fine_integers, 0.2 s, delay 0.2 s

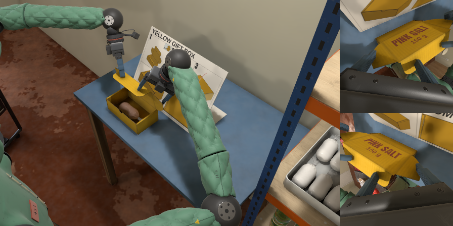R 692 154 165, -31 38 -87, 60 -64 -49, 97. L 658 340 164, -15 -46 -88, -33 -81 48, 101. Base. Camera 273 -627 1042, 36 56 -75, 84 -55 -1
69208,15401,16495,-24654,-9656,2129,9684,65795,33970,16443,25913,-5015,-832,10067,0,0,0

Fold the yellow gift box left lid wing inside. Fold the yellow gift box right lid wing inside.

68313,15565,14562,-24322,-7682,1947,8025,65053,33613,14575,25162,-3147,-437,8008,6,-3,3
